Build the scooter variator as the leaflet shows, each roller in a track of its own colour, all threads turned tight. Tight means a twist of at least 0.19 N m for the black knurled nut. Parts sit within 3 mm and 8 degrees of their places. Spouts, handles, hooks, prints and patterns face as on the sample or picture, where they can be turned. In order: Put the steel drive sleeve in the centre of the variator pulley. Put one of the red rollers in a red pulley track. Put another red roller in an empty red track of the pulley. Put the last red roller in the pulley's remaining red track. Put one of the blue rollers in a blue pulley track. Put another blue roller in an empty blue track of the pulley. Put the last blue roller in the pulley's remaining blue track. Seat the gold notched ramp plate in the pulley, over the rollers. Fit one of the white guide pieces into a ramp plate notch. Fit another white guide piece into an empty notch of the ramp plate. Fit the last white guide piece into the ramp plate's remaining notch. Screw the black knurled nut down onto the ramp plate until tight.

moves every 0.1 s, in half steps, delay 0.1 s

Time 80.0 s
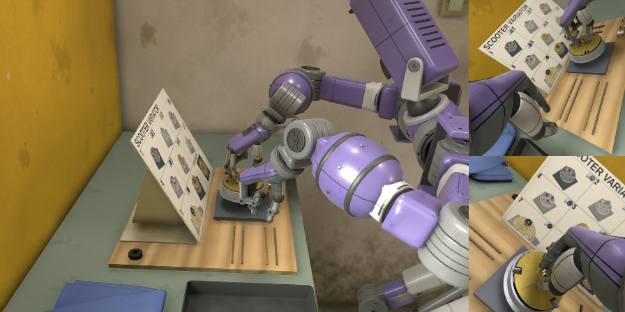C524 R508638532500600500401500486016t515530624i523560626m506561625r490543556e556598608 L516627467500600500575500434011t515472624i515435625m507457574r490460566e580596396

R500500500t501513496i499492497m500495497
Rt500504499i500497499m500498499
Rt500499500i500501500m500501500
Rt500499500m500501500
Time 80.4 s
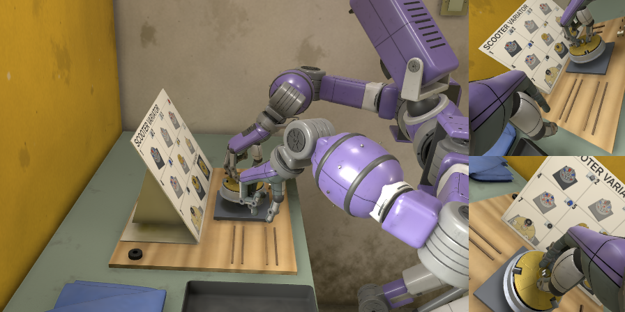C524 R508639532500600500401500486018t514528624i524561626m506562625r490543556e556598608 L516627467500600500575500434011t515472624i515435625m507457574r490460566e580596396

Rt500499500i499502500m500502500
Rt500498500i500503500m500503500
Rt500495500i500508500m500506500r500499502
Rt501492500i500510500m500508500r500499505
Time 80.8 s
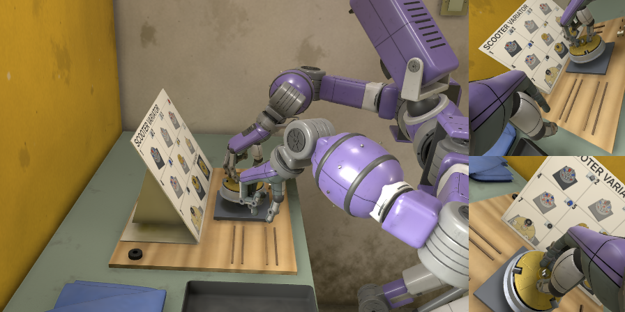C524 R508638532500600500401500486027t514525624i523567626m506567625r490542557e556598608 L516627467500600500575500434011t515472624i515435625m507457574r490460566e580596396

Rt501495500i500507500r500499506
Rt501498500m501504500r500499505
Rr500499505
Rr500499504
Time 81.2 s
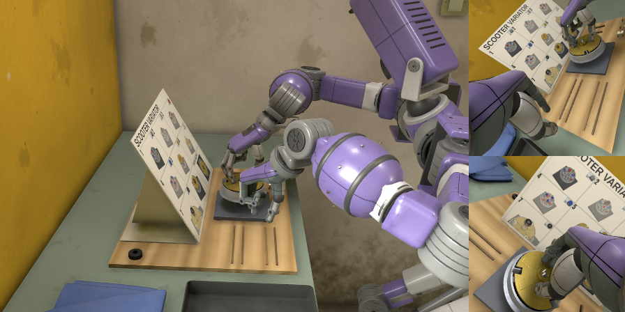C524 R508638532500600500401500486036t515521624i523572626m506572625r490541563e556598608 L516627467500600500575500434011t515472624i515435625m507457574r490460566e580596396

R500498500
R500488500r500500502
R500474500
R500460500
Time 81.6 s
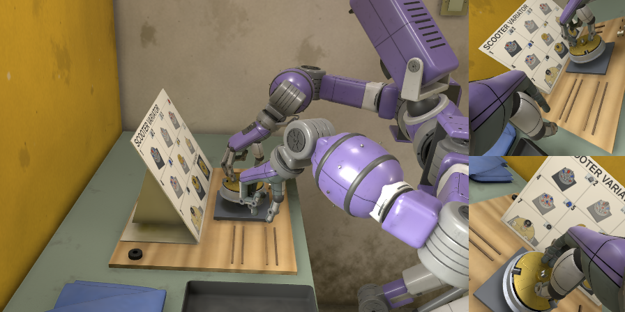C524 R508636532500600500401500486036t515521624i523572626m507572625r490540566e556596607 L516627467500600500575500434011t515472624i515435625m507457574r490460566e580596396

R500456500e501470498
R500472500
R501490498
hold
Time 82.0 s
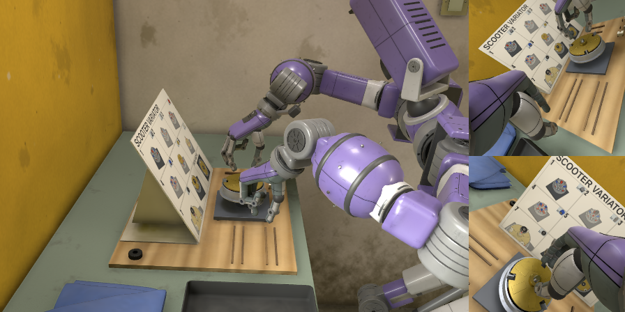C524 R508630532500600500401500486036t515521624i523572626m507572625r490541566e556592607 L516627467500600500575500434011t515472624i515435625m507457574r490460566e580597396

R500500500
R501502503t500499500i501501499m500501500
R501516503
R499530502
R500536500i500501500
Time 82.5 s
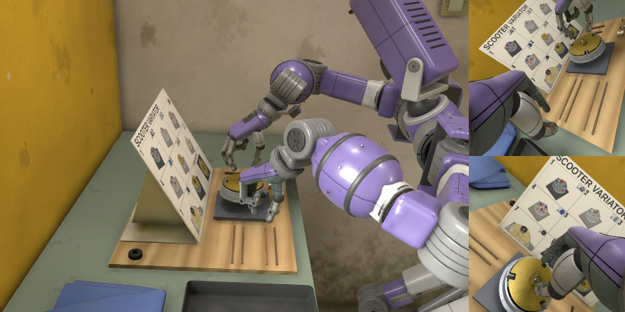C524 R508632532500600500401500486037t515521624i524573625m507573625r490541566e556594607 L516627467500600500575500434011t515472624i515435625m507457574r490460566e580596396

R500534500
R500526500
R500514500
R500506500
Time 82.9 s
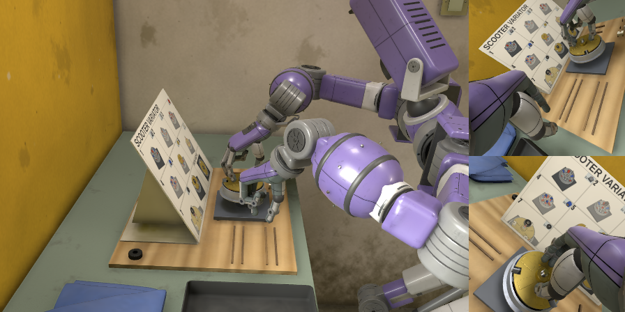C524 R508638532500600500401500486038t515521624i524573625m507573625r490541566e556597608 L516627467500600500575500434011t515472624i515435625m507457574r490460566e580596396

hold
hold
hold
Rt500505500i500496500m500495500
hold
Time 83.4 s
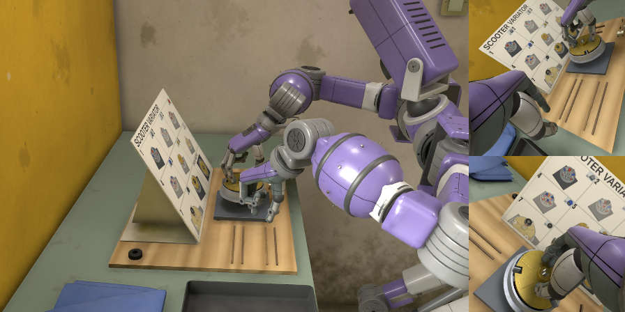C524 R508639532500600500401500486036t515521624i524573625m507572625r490541566e556598608 L516627467500600500575500434011t515472624i515435625m507457574r490460566e580596396

Rt500505500i500496500m500495500
Rt500505500i500496500m500495500
Rt500504500i500496500m500495500
Rt500504500i500496500m500495500
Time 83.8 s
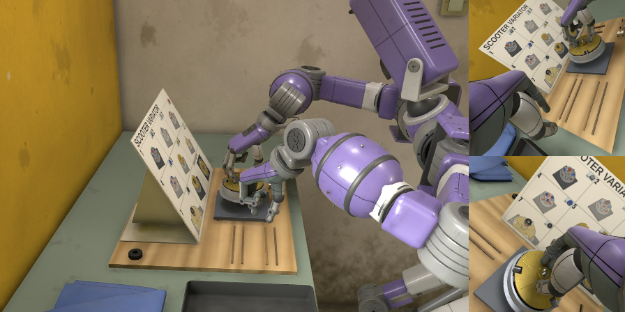C524 R508639532500600500401500486024t515528624i524567625m507565625r490541566e556598608 L516627467500600500575500434011t515472624i515435625m507457574r490460566e580596396

Rt500504500i500496500m500495500
Rt499500500i500496500m500498500
Rt500499500i500496500m500500499
Ri500495500m500500499
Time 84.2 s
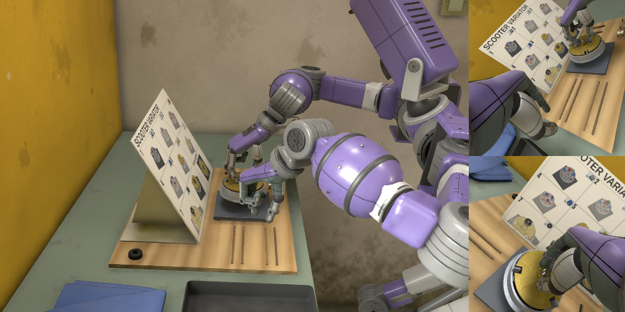C524 R508639532500600500401500486020t515528625i524563625m507563626r490541566e556598608 L516627467500600500575500434011t515472624i515435625m507457574r490460566e580596396

Ri500495500
Rt500505499i499499500m500498500
Rt501511498i499497499m500496499r500500498
Rt501512497i499497498m499495498r500500497
Rt501512497i499495498
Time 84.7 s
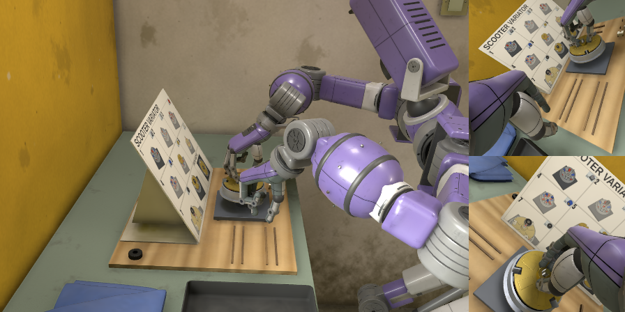C524 R508639532500600500401500486018t515529625i524561626m507563625r490541565e556598608 L516627467500600500575500434011t515472624i515435625m507457574r490460566e580596396

Ri499494498m499494498r500500497
Rr500500497
hold
Rt500511497r500500497
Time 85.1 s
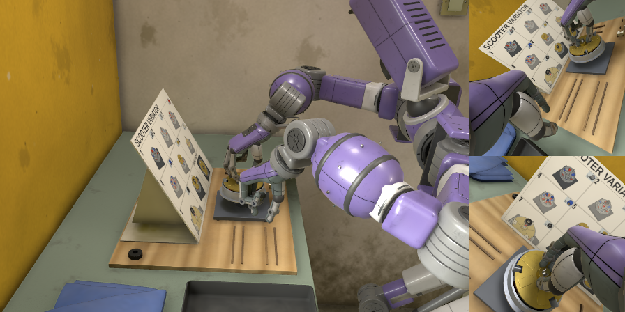C524 R508639532500600500401500486017t515530624i524561625m506562625r490541561e556598608 L516627467500600500575500434011t515472624i515435625m507457574r490460566e580596396

R500500500500498500500
R500498500500492500500
R500498500500490500500r500501497
R499500502
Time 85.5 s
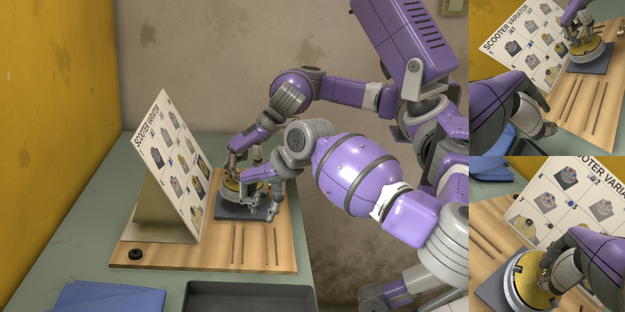C524 R508639532500600500402500482017t515530624i524561625m506562625r490541559e557598608 L516627467500600500575500434011t515472624i515435625m507457574r490460566e580597396

hold
R500500500r500501499
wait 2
Rt500506499i500497499m500497499
Rt500499500i500499500m500499500r500499500
Ri500501500m500501500
Rt500499500i500502500m500502500
Rt500498500i500503500m500503500
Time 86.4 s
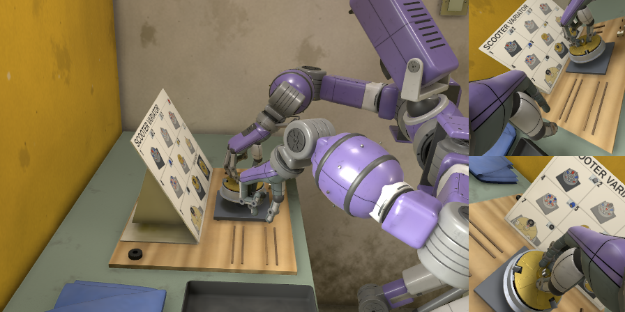C524 R508639532500600500402500481020t515528625i524563625m506564625r490541556e557598609 L516627467500600500575500434011t515472624i515435625m507457574r490460566e580596396

Rt500497500i500503500m500503500
Rt500493500i500508500m500507500r500499504
Rt500495500r500499505
Rr500499506
Rm501502500r500500506
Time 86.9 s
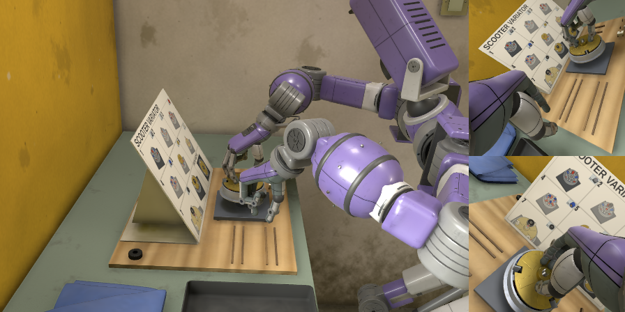C524 R508639532500600500402500481033t515522625i524570625m506570625r490540560e557598609 L516627467500600500575500434011t515472624i515435625m507457574r490460566e580596396

Ri500501500
Rr500500503
R500494500
R500480500r500500501
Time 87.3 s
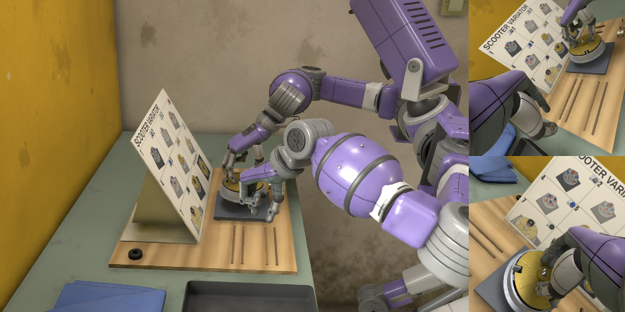C524 R508639532500600500402500481035t515522625i524572625m507572625r490540565e557598609 L516627467500600500575500434011t515472624i515435625m507457574r490460566e580597396

R500466500
R500456500
R500462500e501474498
hold
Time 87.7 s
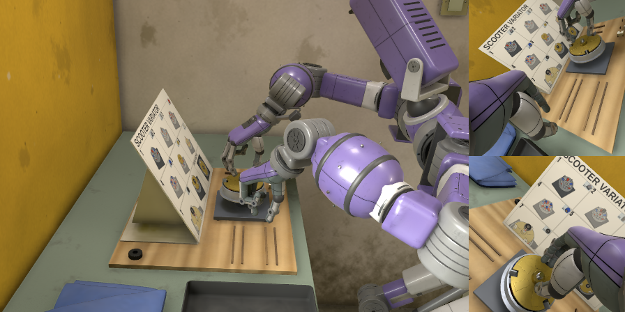C524 R508631532500600500402500481035t515522625i524572625m507572625r490540566e557593608 L516627467500600500575500434011t515472624i515435625m507457574r490460566e580596396

R500496500
R500500500
hold
Rt500499500i499502500
Rt500492501i498510502m499491494
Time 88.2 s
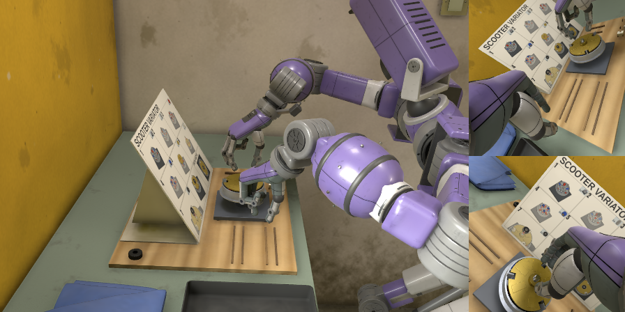C524 R508630532500600500402500481036t515521625i524573626m507571625r490540566e557593608 L516627467500600500575500434011t515472624i515435625m507457574r490460566e580596396

Rt500480501i496522501m498476477
Rt500471499i495528499m499475462
Rt500473497i494524496m502483461
Ri495513497m502494475
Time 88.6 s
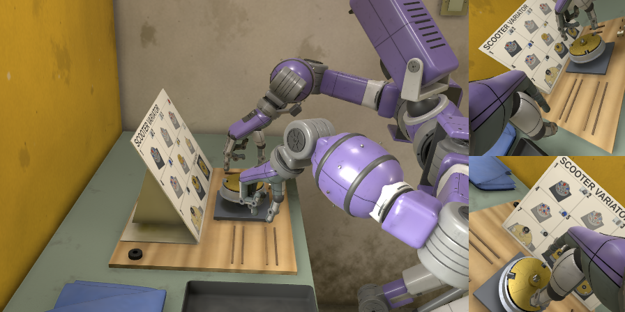C524 R508630532500600500402500481063t515495625i519601625m506545589r490540566e557593608 L516627467500600500575500434011t515472624i515435625m507457574r490460566e580596396

Rm500498486
hold
Rm500500496
R503502508t500511502i499495502
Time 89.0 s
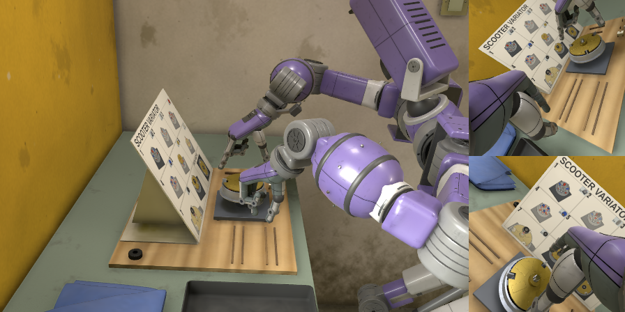C524 R508630532500600500402500481072t515488623i515605624m506543575r490540566e557593608 L516627467500600500575500434011t515472624i515435625m507457574r490460566e580596396

R507504518500504500500t500517502i499490502
R516508535500506500500t500516501i499489501
R523512549500508500500t500511500i500488500
R529516565500510500500t500510500i500490500
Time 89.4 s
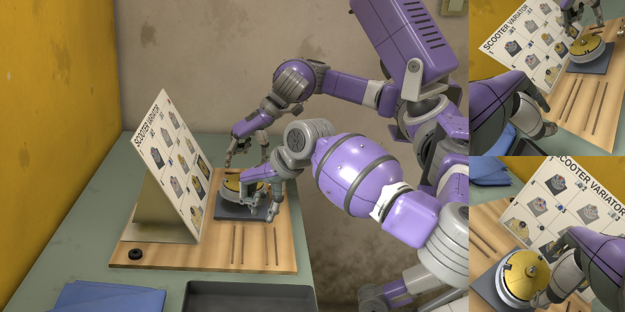C524 R511631539500600500401500485048t515505625i515593625m506544575r490540566e561594614 L516627467500600500575500434011t515472624i515435625m507457574r490460566e580597396

R535518580500510500500t500513500i500489500
R539522588500508500500t500514500i500488500e575508569
R540524591501508498500t500511500i500489500
R539524588501510498500t500508500i500488500
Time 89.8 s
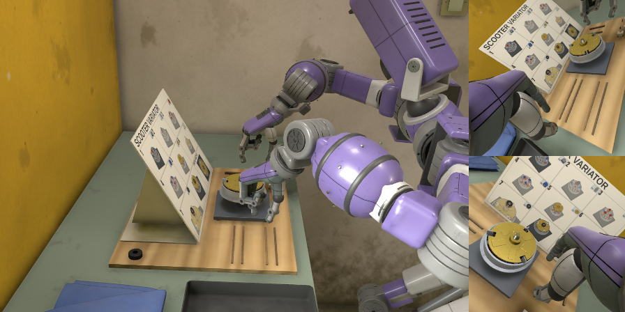C524 R519636558500600500400500492027t515519625i515579626m506544575r490540566e576597628 L516627467500600500575500434011t515472624i515435625m507457574r490460566e580596396

R539528588500510500500t500499500i500497500
R538530584500510500500t501506499i501492499m500500498r500500499
R538534584501510498500t500502500i500496500m500500499r499500500
R532534572501508498500t501504499i501494499r500500499
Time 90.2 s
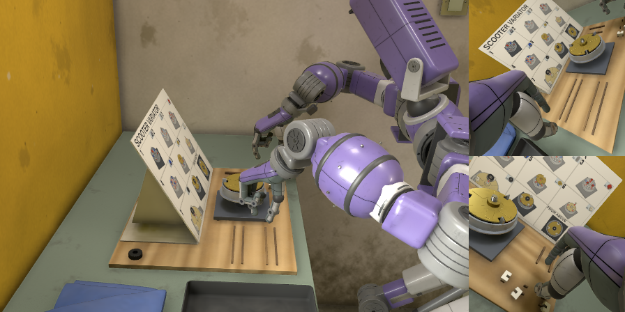C524 R529643578500600500400500501017t515524624i515570625m506544573r490540566e597600638 L516627467500600500575500434011t515472624i515435625m507457574r490460566e580596396

R525532558500508500500t500509498i501489498m500500498r500500498
R517528538500508500500t499500500i499500500m500500501r500500501
R509522519500508500500t499498501i499502501r500500501
R503516508t500495501
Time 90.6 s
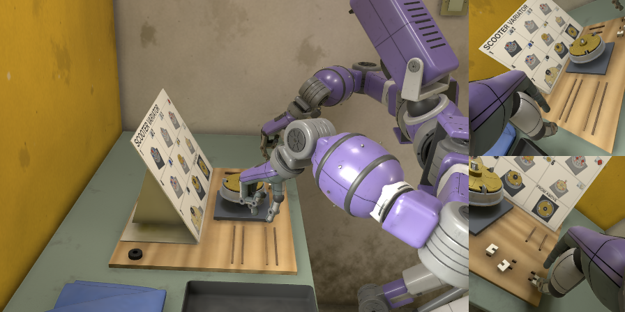C524 R532649585500600500400500506014t515527624i515567625m506544574r490540566e608602641 L516627467500600500575500434011t515472624i515435625m507457574r490460566e580596396

hold
Ri500501500
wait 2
R500516500
R501530498
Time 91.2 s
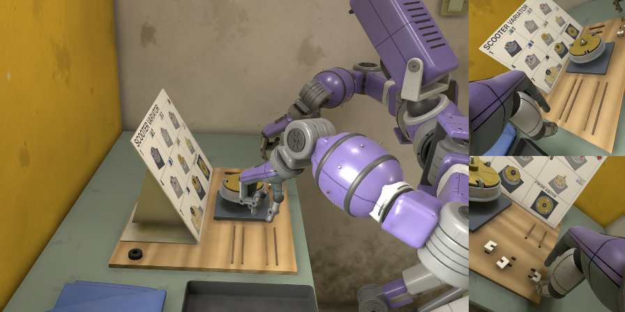C524 R532650586500600500400500506017t515524624i515569625m506544574r490540566e608602641 L516627467500600500575500434011t515472624i515435625m507457574r490460566e580596396

R499528497
R500520500
R500514500
R500512500
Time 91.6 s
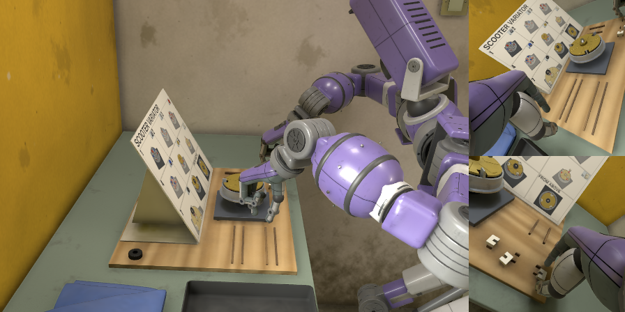C524 R532655586500600500400500506017t515524624i515569625m506544574r490540566e607604641 L516627467500600500575500434011t515472624i515435625m507457574r490460566e580596396

hold
R500502500
hold
hold
Rt500505500i500495500
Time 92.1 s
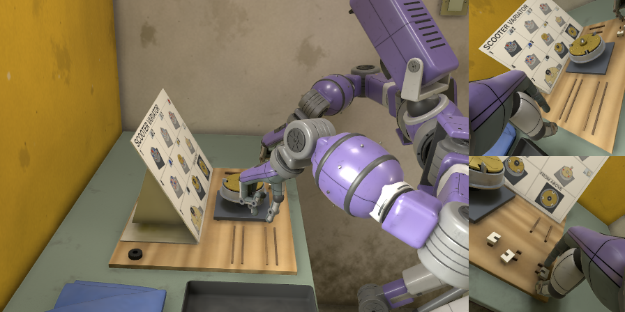C524 R532657585500600500400500506017t515524624i515569625m506544574r490540566e607604641 L516627467500600500575500434011t515472624i515435625m507457574r490460566e580596396

hold
Ri500494500
Rt500504500i501494500
Rt500503500i501494500
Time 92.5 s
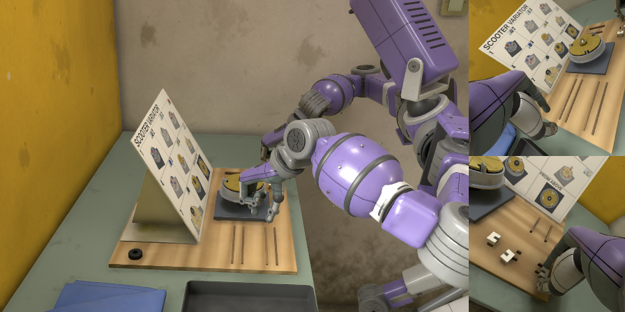C524 R532657585500600500400500506009t515529624i515564626m506544574r490540566e607604641 L516627467500600500575500434011t515472624i515435625m507457574r490460566e580596396

Rt500503500i501494500
Rt500504500i501494500
Rt500501500i500496499
Rt500505498i501493497m500500499r500500499
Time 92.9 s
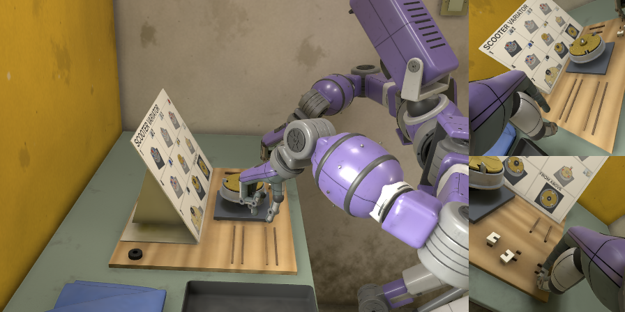C524 R532656585500600500400500506006t515531625i516560627m506544574r490540566e607604641 L516627467500600500575500434011t515472624i515435625m507457574r490460566e580596396

Rt501509497i502489496m500500497r500500497
Rt500508498i501491497
Rt500505499i501494498m500500497r500500497
R500494500t500504499m500500497r500500497
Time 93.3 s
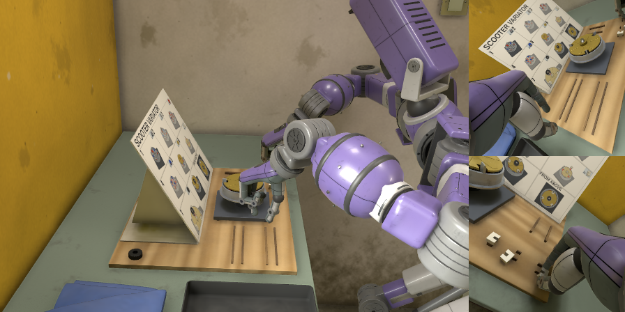C524 R532657585500600500400500506005t515532624i516560626m507544571r490540563e607604641 L516627467500600500575500434011t515472624i515435625m507457574r490460566e580596396

R500482500m500500497
R498470490500498500500m500500497r500501497
R493460475501492498500e474486495
R485454453501486498500t500506499i500495499m500500497e452484490
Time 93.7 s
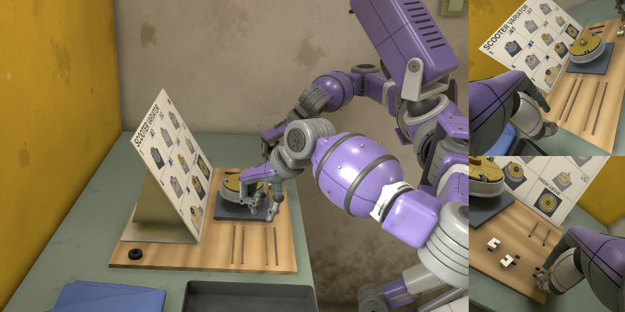C524 R531651583500600500400500504006t515531624i516559625m507544568r490541559e605602640 L516627467500600500575500434011t515472624i515435625m507457574r490460566e580596396

R478450430500482500500e430488481
R474452413500482500500e410488471
R472454408500480500500e404484459
R471458405500480500500e407482454
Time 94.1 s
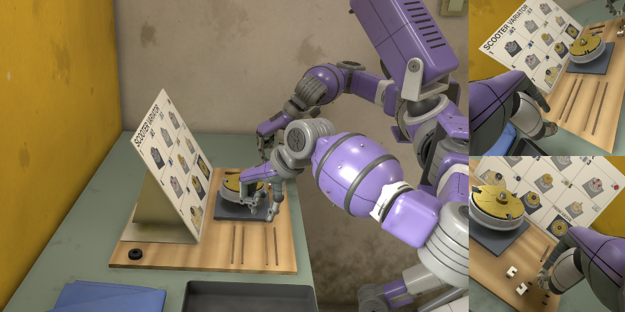C524 R526640566501600500401501490005t515531624i516560626m507544566r490541559e587599635 L516627467500600500575500434011t515472624i515435625m507457574r490460566e580596396

R472462403499480502500e413482450
R471468405500480500500e418480443
R470470402500480500500
R472476403499480502500
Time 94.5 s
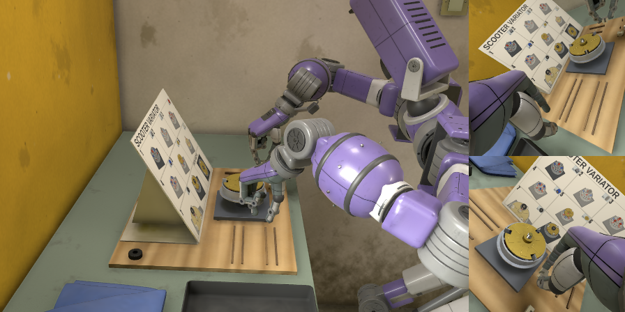C524 R520633545501600501403501475005t515532624i516560626m507544566r490541559e568595622 L516627467500600500575500434011t515472624i515435625m507457574r490460566e580596396

R473482404499480502500
R475492416498480499500t501506498i501494498
R477504432498480499500
R485512453499482502500t501507498i501492498r500501499e478502469
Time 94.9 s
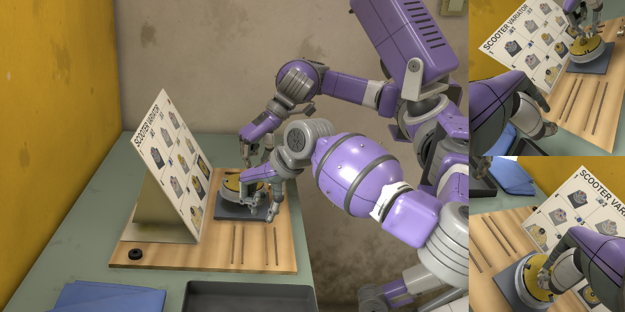C524 R514631525501600500409501459005t515532624i516559626m507544566r490541559e557594608 L516627467500600500575500434011t515472624i515435625m507457574r490460566e580596396

R493518475499486502500t501505499i501495499
R498514490499490502500
hold
Ri501494498
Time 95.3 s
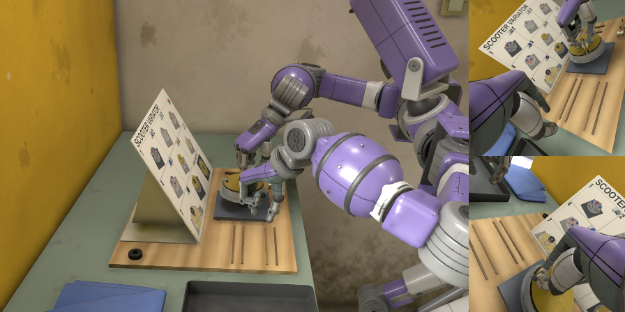C524 R513634523500600501412500453005t515531624i516560626m507544566r490542558e555595606 L516627467500600500575500434011t515472624i515435625m507457574r490460566e580596396

hold
hold
R497506501500502500500
R497512503
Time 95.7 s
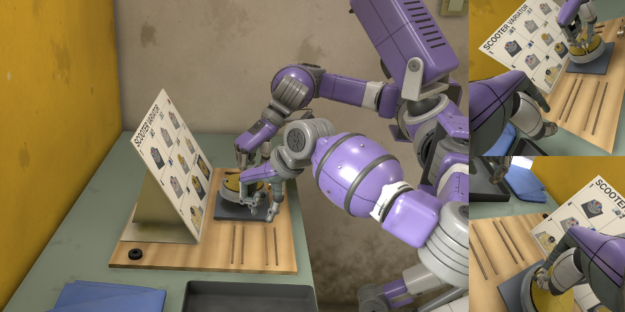C524 R513634523500600500411500454005t515531624i516559626m507544566r490542558e555596606 L516627467500600500575500434011t515472624i515435625m507457574r490460566e580596396

R497512501
R498510499
R501508498
R501506498
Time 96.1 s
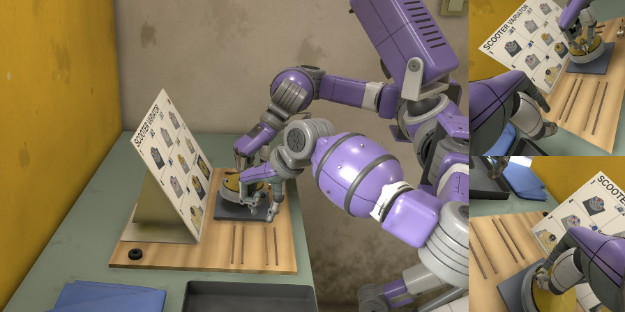C524 R513636523500600500411500454005t515531624i516559626m507544566r490542558e555597606 L516627467500600500575500434011t515472624i515435625m507457574r490460566e580596396

R501506498
R501508498
R500508500
R499506502
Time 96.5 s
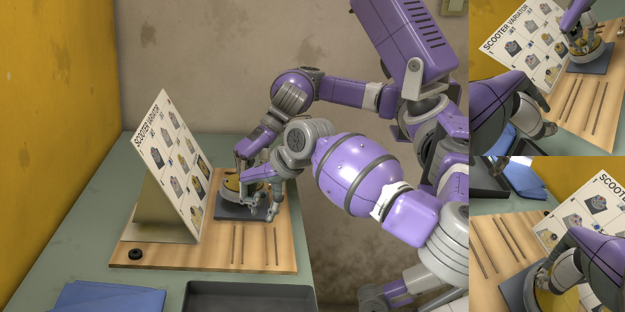C524 R513638523500600500411500454005t515531624i516559626m507544566r490542558e555598606 L516627467500600500575500434011t515472624i515435625m507457574r490460566e580596396

R499506502
hold
R500502500t501507498
Rt501508498i501494498
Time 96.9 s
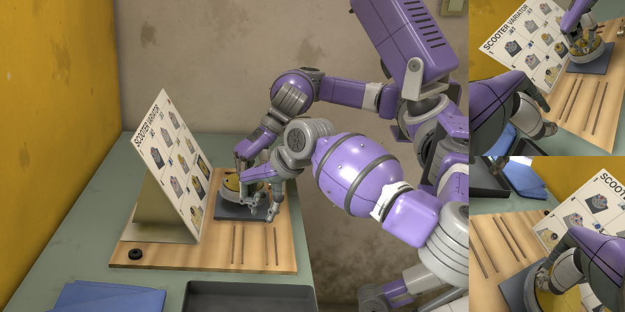C524 R513638523500600500411500454005t516531624i516559626m507544566r490542558e555598606 L516627467500600500575500434011t515472624i515435625m507457574r490460566e580596396

Rt501507498i501495498m500500499
Rt500502500i500498500
Rt500499500i500501500m500500501
Rt500498500m500500501
Rt500497500i500502500
Rt500497500i499502500
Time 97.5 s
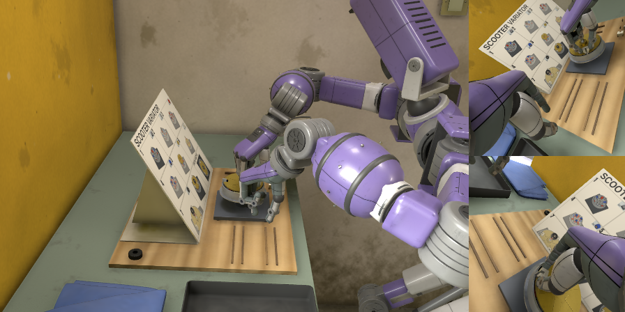C524 R513638523500600500411500454007t516530624i516560626m507544566r490542558e555598606 L516627467500600500575500434011t515472624i515435625m507457574r490460566e580596396

Rt500495500i499507500m500500501r500500501
Rt500495500i499508500m500500502r500499504
Rt500497500m500501504r500499505
Rr500499505
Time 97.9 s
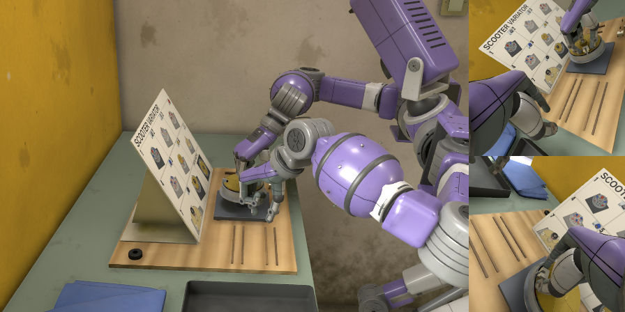C524 R513639523500600500411500454016t515525624i515567626m507544567r490542560e555598606 L516627467500600500575500434011t515472624i515435625m507457574r490460566e580596396

Rm499501503r500499504
Rr500499503
R500498500m500500502
R500490500m500500502
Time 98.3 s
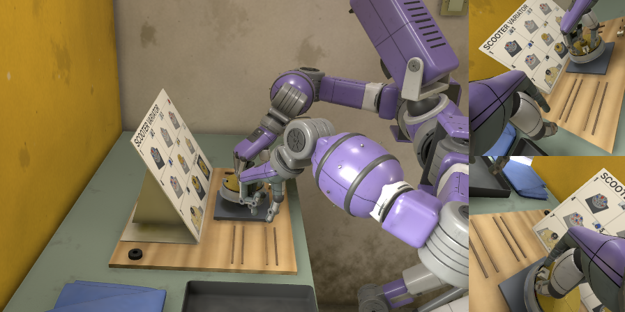C524 R513638523500600500411500454018t515524624i515570626m506545571r490540565e555598606 L516627467500600500575500434011t515472624i515435625m507457574r490460566e580596396

R502484501
R503482499
R504482500m500499501
hold
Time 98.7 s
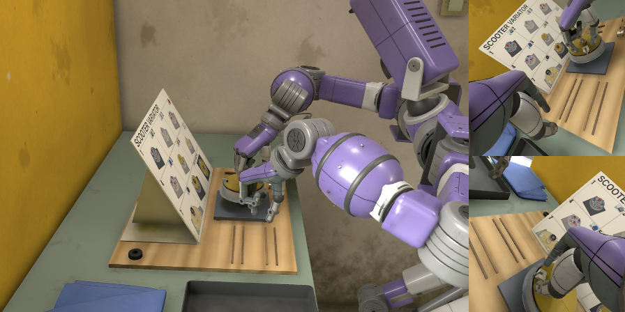C524 R513635523500600500411500454018t515524624i515570626m506545572r490540566e555596606 L516627467500600500575500434011t515472624i515435625m507457574r490460566e580596396

Rm500499501
Rm500500501
Rm500500501
Rt500503500i500496500
Rt500505500i500493500
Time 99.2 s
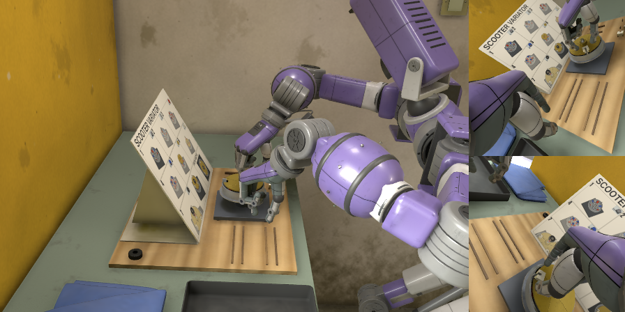C524 R513634523500600500411500454017t515525624i515569626m506544574r490540566e555596606 L516627467500600500575500434011t515472624i515435625m507457574r490460566e580596396

hold
Rt499505500i500493500
Rt500504500i501493500
Rt500504500i501493500
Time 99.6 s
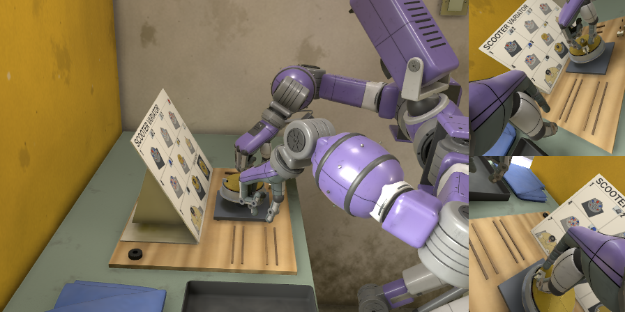C524 R513634523500600500411500454007t515530624i515561626m506544574r490540566e555596606 L516627467500600500575500434011t515472624i515435625m507457574r490460566e580596396

Rt500504500i501493500
Rt500505500i501493499
Rt500505500i501494499
Rt500505500
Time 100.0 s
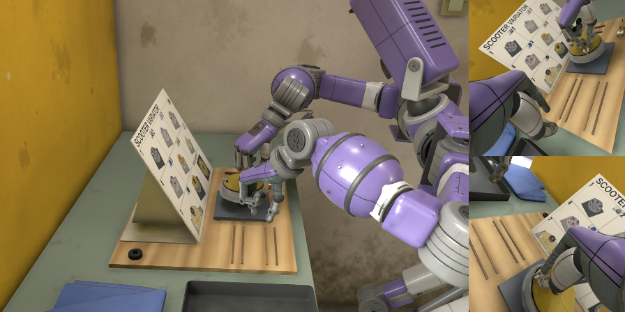C524 R513634523500600500411500454000t515536624i517552625m506544574r490540566e555596606 L516627467500600500575500434011t515472624i515435625m507457574r490460566e580596396

Rt500505500
Rt500505500
hold
Rt500505498i500495498m500500499
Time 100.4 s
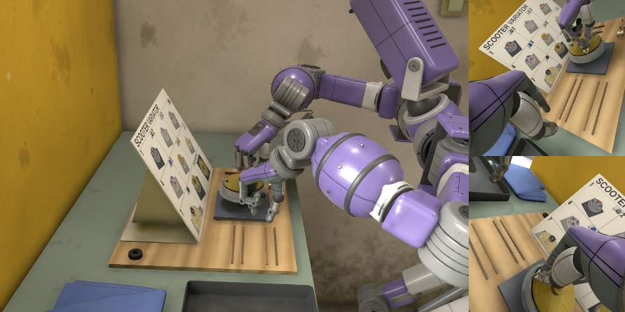C524 R513634523500600500411500454000t515540625i517552626m506544574r490540566e555596606 L516627467500600500575500434011t515472624i515435625m507457574r490460566e580596396

Rt500505498m500500497r500500497
Ri501494498
R497504501m500500497r500500497
R495508502498500499500m500500497r500501498
R495512502r500501498
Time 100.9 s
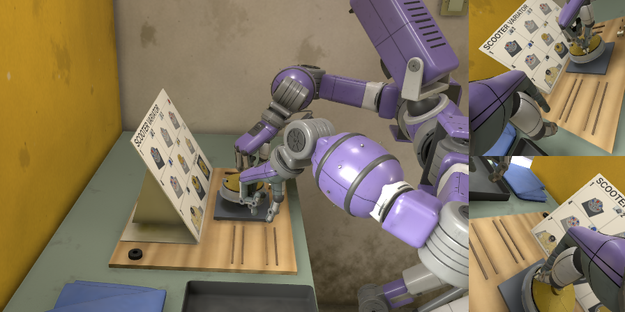C524 R513635523500600500411500454000t515540624i517551625m506544570r490540562e555597607 L516627467500600500575500434011t515472624i515435625m507457574r490460566e580596396

R499514502m500500498
R500516500i501496499r500500499
R500518500t501508497i501491497
R500522500t501510496i501490496m500500498r500501498
